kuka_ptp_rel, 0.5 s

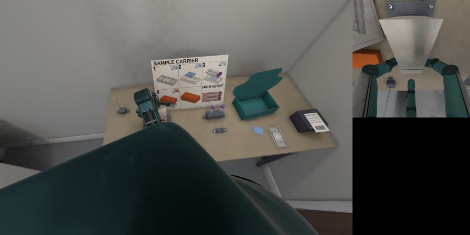R joints -88 25 93 -17 -88 -132, 96 487 863, -23 7 -97, -75 -65 13, 62, tips 0 -43 156, 34 19 154, -31 18 154. Torso joints 660. Base. Head 64 60. Camera 59 59 1538, 22 45 -87, 90 -44 0

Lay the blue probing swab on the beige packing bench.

PTP_REL {A1 -0.02, A2 -0.11, A3 0.08, A4 -0.02, A5 0.05, A6 0.03}
GRIP(147.8)
SET_thumb({thumb_x 0.0, thumb_y -25.0, thumb_z -4.5})
SET_index({index_x 23.6, index_y 13.8, index_z -3.7})
SET_middle({middle_x -24.1, middle_y 13.5, middle_z -4.1})
